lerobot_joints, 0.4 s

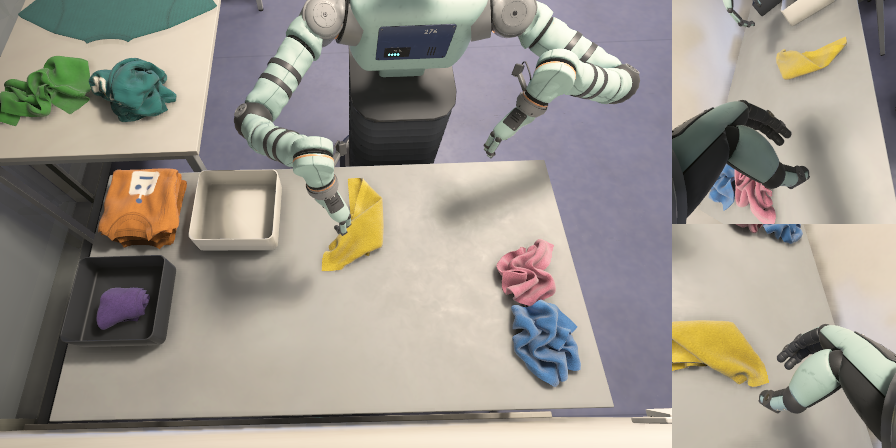R joints 70 50 -26 92 113 -126 52, 568 -215 953, -25 -18 -95, 78 54 -31, 39, tips 12 14 104, 18 65 105, 3 66 105. L joints 56 66 -16 134 125 -115 59, 398 184 972, -11 13 -99, -63 76 17, 39, tips 13 -14 104, 18 -65 105, 4 -65 105. Torso joints 175. Base. Camera 985 -192 1797, -42 -2 -91, 2 100 -3
{"right_j1.pos": 69.6, "right_j2.pos": 49.9, "right_j3.pos": -26.0, "right_j4.pos": 92.2, "right_j5.pos": 113.0, "right_j6.pos": -125.8, "right_j7.pos": 52.2, "right_grip.pos": 49, "right_thumb_x.pos": 12.4, "right_thumb_y.pos": 13.6, "right_thumb_z.pos": 104.1, "right_index_x.pos": 17.6, "right_index_y.pos": 65.0, "right_index_z.pos": 104.8, "right_middle_x.pos": 3.0, "right_middle_y.pos": 65.9, "right_middle_z.pos": 105.2, "left_j1.pos": 55.9, "left_j2.pos": 65.6, "left_j3.pos": -16.3, "left_j4.pos": 134.4, "left_j5.pos": 124.8, "left_j6.pos": -114.5, "left_j7.pos": 59.2, "left_grip.pos": 49, "left_thumb_x.pos": 12.7, "left_thumb_y.pos": -13.5, "left_thumb_z.pos": 104.4, "left_index_x.pos": 17.9, "left_index_y.pos": -65.3, "left_index_z.pos": 105.3, "left_middle_x.pos": 3.7, "left_middle_y.pos": -65.3, "left_middle_z.pos": 105.3, "t1.pos": 174.6, "forward.pos": 0.0, "left.pos": 0.0, "turn_left.pos": 0.0}

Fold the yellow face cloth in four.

{"right_j1.pos": 69.1, "right_j2.pos": 49.9, "right_j3.pos": -25.3, "right_j4.pos": 91.4, "right_j5.pos": 112.7, "right_j6.pos": -125.5, "right_j7.pos": 50.9, "right_grip.pos": 49, "right_thumb_x.pos": 12.6, "right_thumb_y.pos": 13.4, "right_thumb_z.pos": 104.1, "right_index_x.pos": 17.7, "right_index_y.pos": 64.8, "right_index_z.pos": 104.8, "right_middle_x.pos": 2.7, "right_middle_y.pos": 65.7, "right_middle_z.pos": 105.2, "left_j1.pos": 57.4, "left_j2.pos": 64.9, "left_j3.pos": -17.9, "left_j4.pos": 133.9, "left_j5.pos": 124.5, "left_j6.pos": -114.9, "left_j7.pos": 60.1, "left_grip.pos": 49, "left_thumb_x.pos": 12.8, "left_thumb_y.pos": -13.3, "left_thumb_z.pos": 104.4, "left_index_x.pos": 17.9, "left_index_y.pos": -65.4, "left_index_z.pos": 105.3, "left_middle_x.pos": 3.6, "left_middle_y.pos": -64.8, "left_middle_z.pos": 105.3, "t1.pos": 174.5, "forward.pos": 9.2, "left.pos": -24.5, "turn_left.pos": 0.0}
